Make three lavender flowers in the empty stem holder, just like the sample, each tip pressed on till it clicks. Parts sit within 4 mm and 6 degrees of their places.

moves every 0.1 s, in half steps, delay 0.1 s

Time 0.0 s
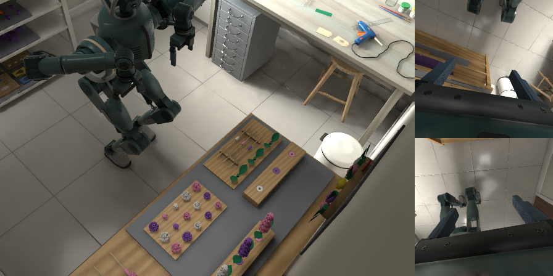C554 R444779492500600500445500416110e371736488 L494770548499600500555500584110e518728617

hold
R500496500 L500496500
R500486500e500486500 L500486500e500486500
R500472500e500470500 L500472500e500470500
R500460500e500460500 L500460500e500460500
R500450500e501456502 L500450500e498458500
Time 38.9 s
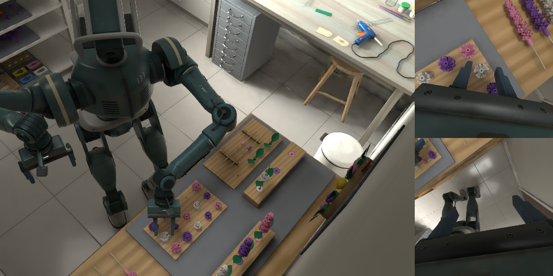C554 R404745391500600500414500448110e336703420 L486822375502585447400500495046e533754456

L500550500
L500542498
L500530500
L500516500
hold
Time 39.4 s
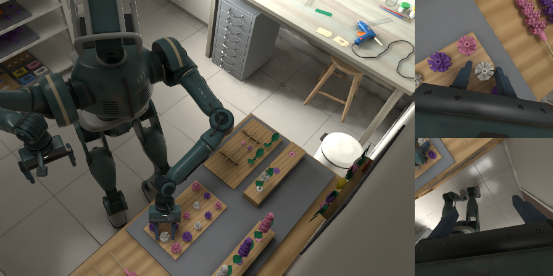C554 R404745391500600500414500448110e336703420 L486833375502585448400500495046e532760456

hold
L500500500500500500485
hold
hold
hold
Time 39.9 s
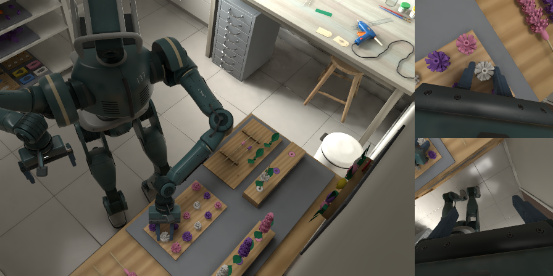C554 R404745391500600500414500448110e336703420 L486833375502585447400499495034e532760456

hold
L500498500500500500497
hold
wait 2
L500490500
L501478502
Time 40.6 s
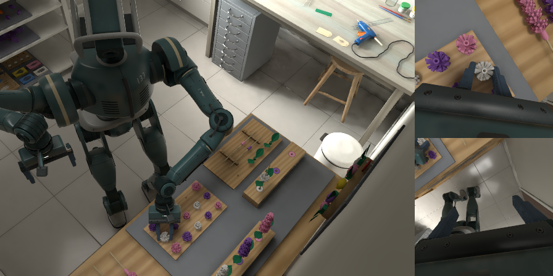C554 R404745391500600500414500448110e336703420 L486832375502585447400500495033e532760456

L503458503e508468500
L510442509
L527436523
L546440539
L562446549
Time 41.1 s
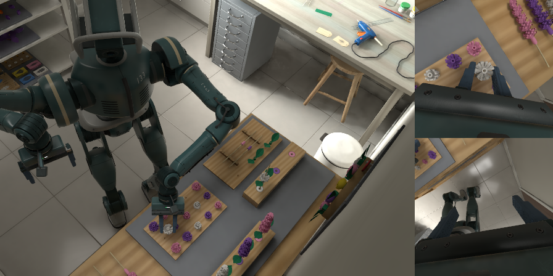C554 R404745391500600500414500448110e336703420 L492817380502585447400500495033e540750461

L570450557
L573452560e555464574
L573452560e552462579
L571454560e545468582
L571454560500500498500
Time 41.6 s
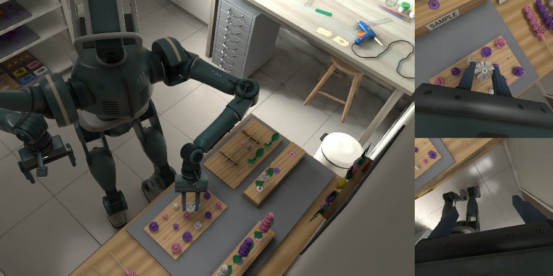C554 R404745391500600500414500448110e336703420 L512804396502585447400499495033e555741482

L573452560
L573452560
L573452560
L573454560
L571454560e508488591
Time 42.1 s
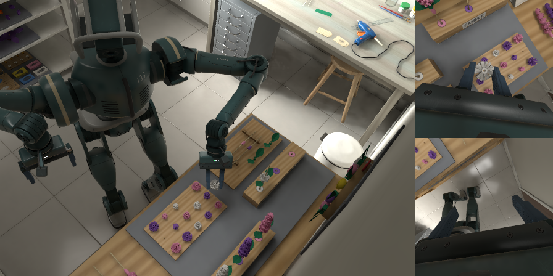C554 R404745391500600500414500448110e336703420 L532791413502585447400500495033e563737508

L571452560e502488589
L571452560
L573452560
L577456555
L578460549
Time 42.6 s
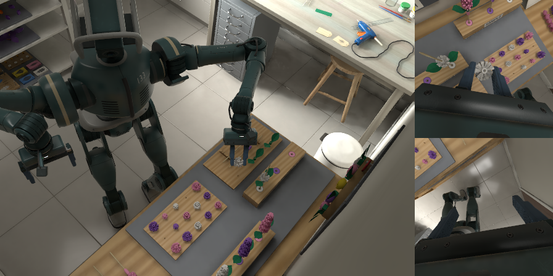C554 R404745391500600500414500448110e336703420 L552777428502584446400500495033e562737531

L574468535
L564478523
L547486512
L528492505
L512496501
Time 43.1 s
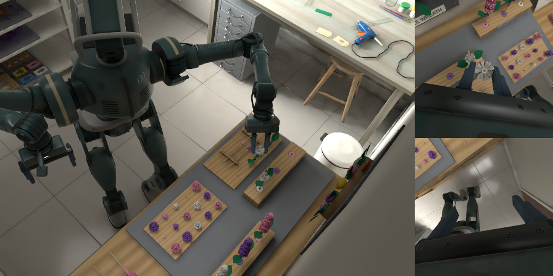C554 R404745391500600500414500448110e336703420 L567772434502584447400500495033e561738536

hold
hold
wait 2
L506500493
L514502485
L525502473
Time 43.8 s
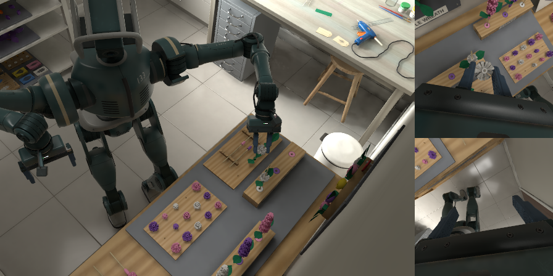C554 R404745391500600500414500448110e336703420 L568772433503585447400500495033e562738535

L536502466
L534504463e506488462
L528508470500500500500e504488470
L517512484
L505522495
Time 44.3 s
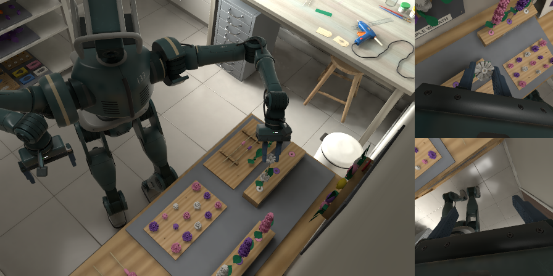C554 R404745391500600500414500448110e336703420 L576773425502585447400500495033e563736527

L500534500
L500542502
L501558502
L501570502
L500570502
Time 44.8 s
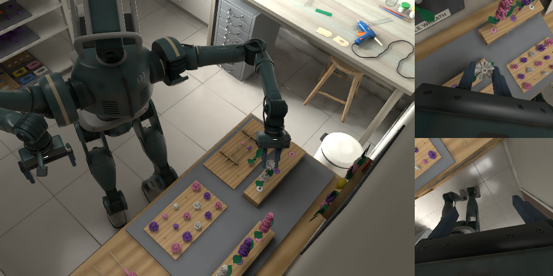C554 R404745391500600500414500448110e336703420 L576785425503585447400500495033e563740527

L500560502
L500542500
L500526500
L500512500
L500504500500500500513
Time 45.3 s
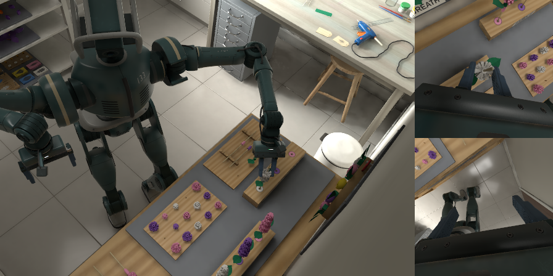C554 R404745391500600500414500448110e336703420 L576797425503585447400500495033e563743527

hold
hold
hold
hold
hold
L500492506
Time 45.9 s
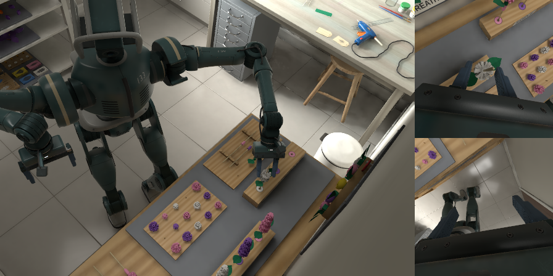C554 R404745391500600500414500448110e336703420 L576798425503585447400500495046e563743527

L499480512
L499464520
L495454528
L482460529
L467470525500500500490
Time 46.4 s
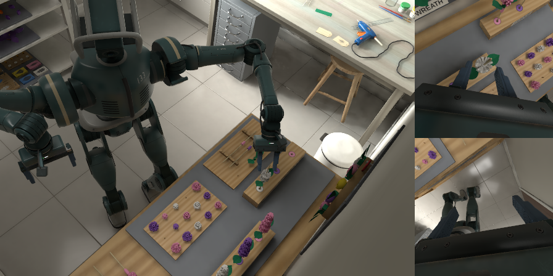C554 R404745391500600500414500448110e336703420 L575789430503584447400500495046e562742534

L443484521
L422500515
L413516502
L410530487e504494478
L415544470
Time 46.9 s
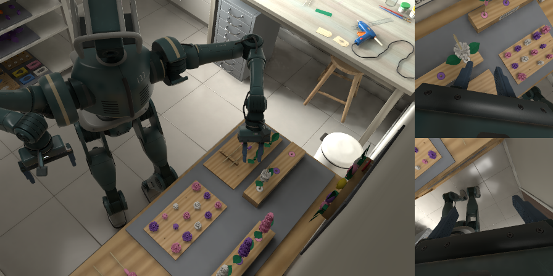C554 R404745391500600500414500448110e336703420 L556789434503584447400500495036e562741536

L425552456
L429558453
L430558451
L430558451
L430558451e499516409
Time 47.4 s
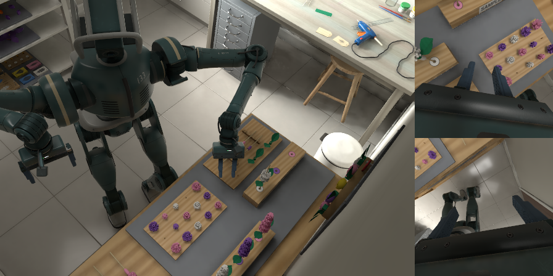C554 R404745391500600500414500448110e336703420 L536804422502585447400500495036e564744516

L430556451e495516408
L433554454
L442548460
L453536467
L466526479
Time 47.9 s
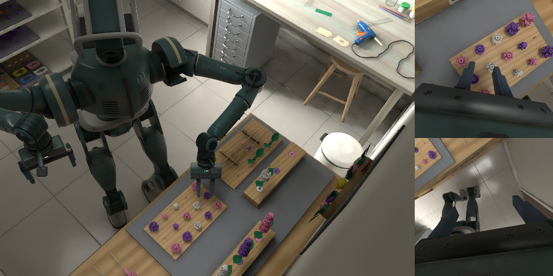C554 R404745391500600500414500448110e336703420 L518818410502585447400500495036e560750494

L483516487
L493506494
L498502500
hold
hold
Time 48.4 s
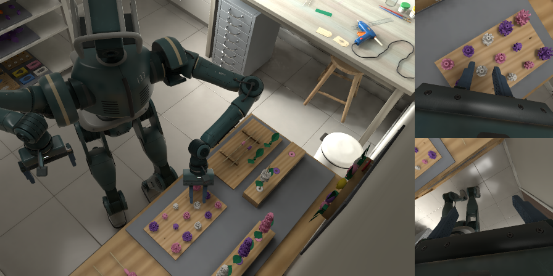C554 R404745391500600500414500448110e336703420 L514821408502585447400500495036e559752491

L500510500501500502500
L500524502
L500540502e496514493
L500548500
L500542500
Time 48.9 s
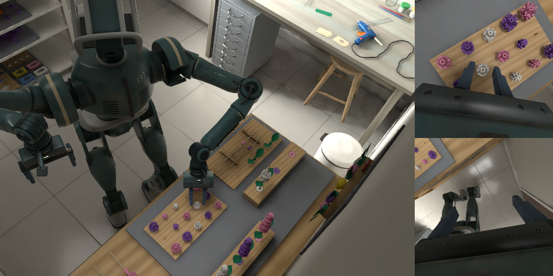C554 R404745391500600500414500448110e336703420 L514827408502585448400499495036e559754490

L500532502
L500516500
hold
hold
L500498500500500500486
hold
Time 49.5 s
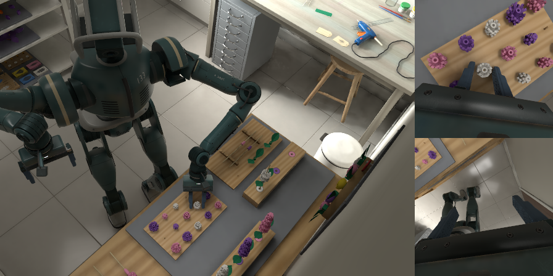C554 R404745391500600500414500448110e336703420 L514833408501585448400499495036e558758490

L500500500
hold
L500500500502500500496
hold
L500500500500500500500
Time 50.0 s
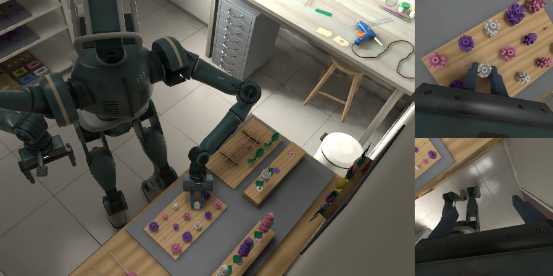C554 R404745391500600500414500448110e336703420 L514833408501586448400499495024e558758490

hold
hold
L500490500
L502478500
L503456503
L509438506
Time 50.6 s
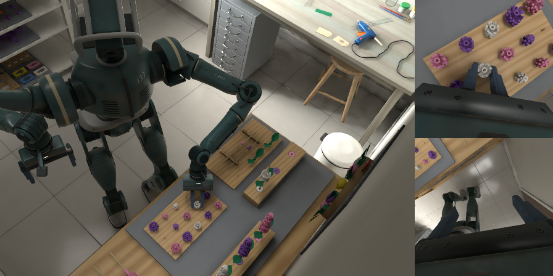C554 R404745391500600500414500448110e336703420 L515829408501586448400499495024e559755491

L525428515e514454533
L541424525e518448550
L556424533
L562426539
L566426540
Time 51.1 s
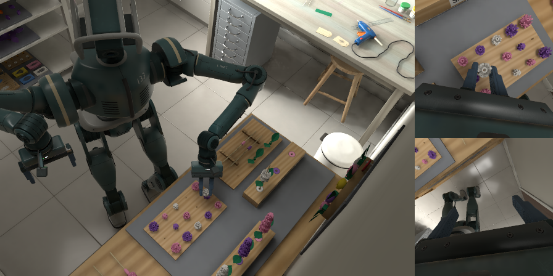C554 R404745391500600500414500448110e336703420 L525809414501585448400498495024e563743506

L566428540
L566428540
L564428541502500499500e496478565
L564428539
L567430538
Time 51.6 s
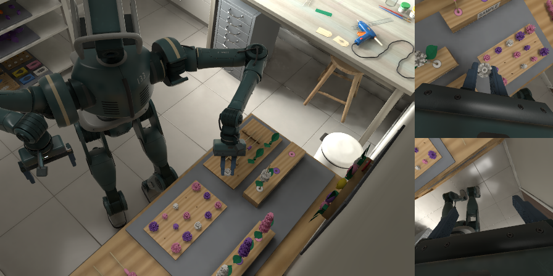C554 R404745391500600500414500448110e336703420 L543789425502585448400499495024e563738526

L571436537
L574440533
L570456526
L564470516
L547484510
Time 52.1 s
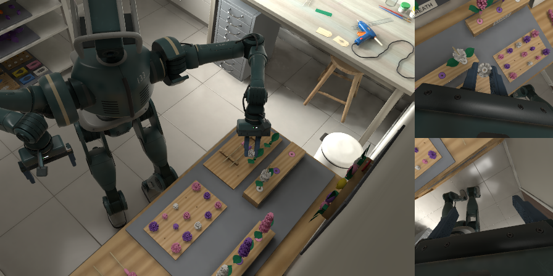C554 R404745391500600500414500448110e336703420 L562774433502585448400499495024e562738535

L530492505
L512496501
hold
hold
hold
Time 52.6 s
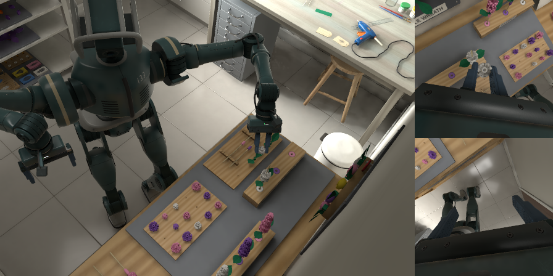C554 R404745391500600500414500448110e336703420 L567772434502586448400499495024e561738536

hold
L508502494
L516502486
L528502472
L534502463
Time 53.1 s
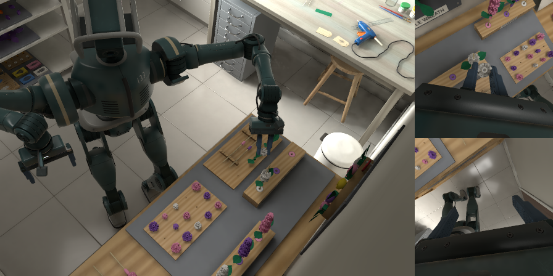C554 R404745391500600500414500448110e336703420 L571772431502586448400499495024e562738532

L532504465e505488466
L525508473498500500500
L516516486
L505526497
L500536500
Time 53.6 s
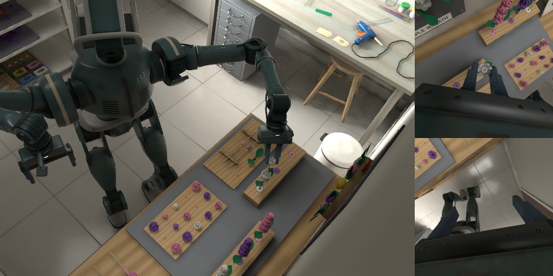C554 R404745391500600500414500448110e336703420 L577775425502585448400499495024e563736526

L500548502
L500558502
L500560502
L500546502
L500526500
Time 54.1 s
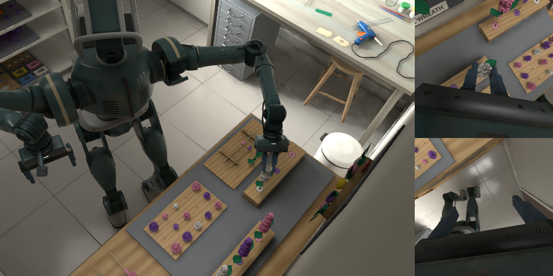C554 R404745391500600500414500448110e336703420 L576790425502585448400499495024e563741527

L500512500
L500504500500500500512
hold
hold
hold
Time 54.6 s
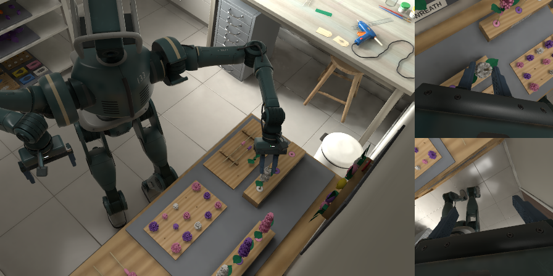C554 R404745391500600500414500448110e336703420 L576792425502585448400499495036e563741527

hold
hold
L501492504
L499480512
L498464522
L495452528
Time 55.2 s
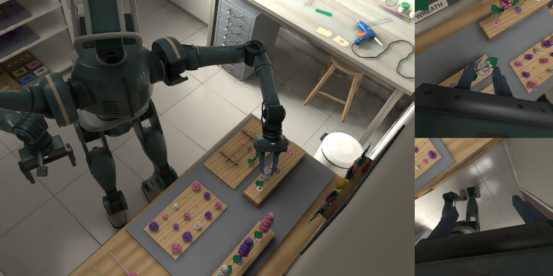C554 R404745391500600500414500448110e336703420 L576787428502585447400499495036e563741530

L480458528
L463472526
L437488519
L418500512
L415516493e500494498
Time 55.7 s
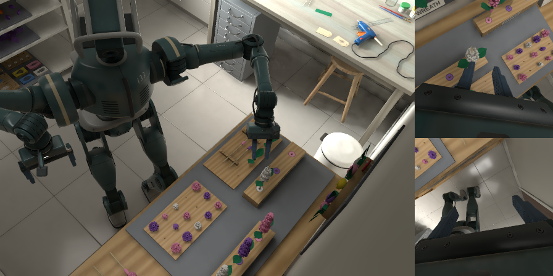C554 R404745391500600500414500448110e336703420 L563781434502585447400499495036e561741537

L420530473e506490469
L430544451e511490447
L438554437e513498425
L441558431e510500414
L443558432
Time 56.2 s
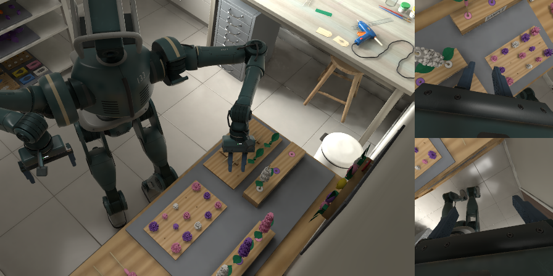C554 R404745391500600500414500448110e336703420 L544793421502585448400499495036e564739521

L444556430
L443556432
L443556432498500500500
L445554432
L445554432e475524411
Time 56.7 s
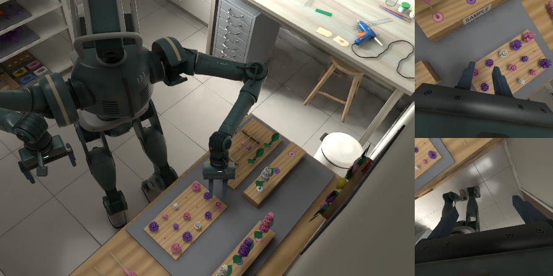C554 R404745391500600500414500448110e336703420 L528809403502585448400499495036e561744495

L447554435e468524415
L451548442e469524428
L460538453
L475526469
L484512481
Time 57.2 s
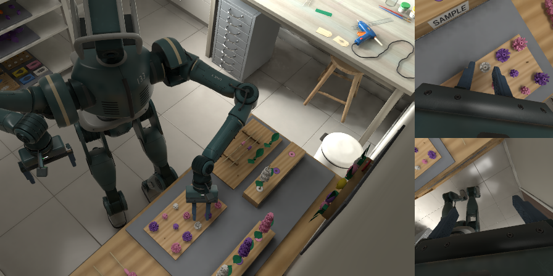C554 R404745391500600500414500448110e336703420 L517820389502585448400500495036e553750477

L494506492
L499502498
hold
hold
L502510500
L502524500
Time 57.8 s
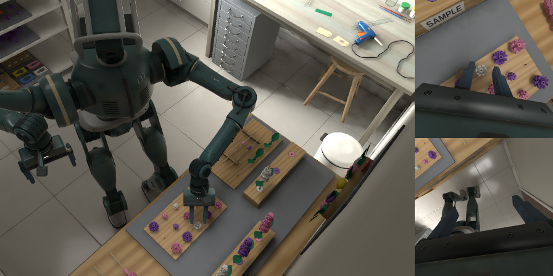C554 R404745391500600500414500448110e336703420 L516821387502585448400500495036e552751476

L500540500
L500550500
L502544500
L500530500
L500514500
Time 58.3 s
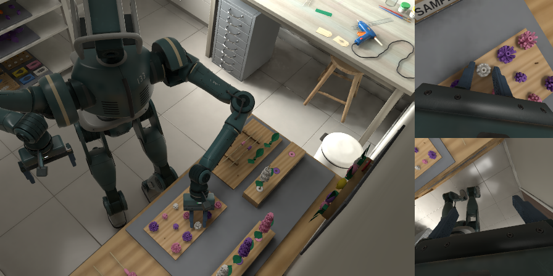C554 R404745391500600500414500448110e336703420 L516832388502585448400499495036e551758475

hold
hold
L500500500500500502486
hold
hold
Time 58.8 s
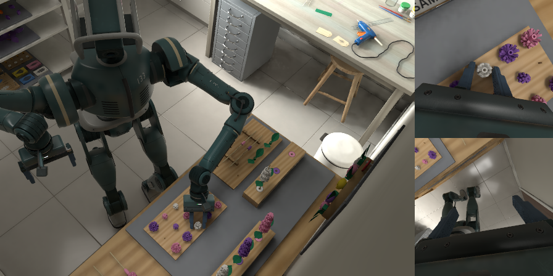C554 R404745391500600500414500448110e336703420 L516833388501585447400499495026e551758475

hold
hold
hold
L500490500500500500497
L500478500
L501458502e507472506
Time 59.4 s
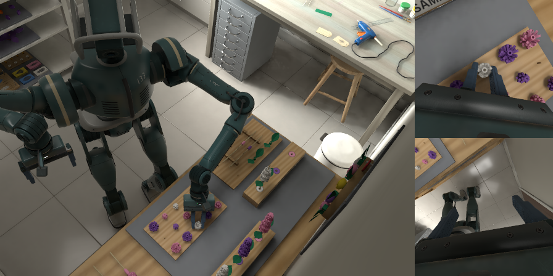C554 R404745391500600500414500448110e336703420 L516832388501585447400499495024e551758476

L508442508e512460511
L521432524
L535432540
L547432551
L551436558
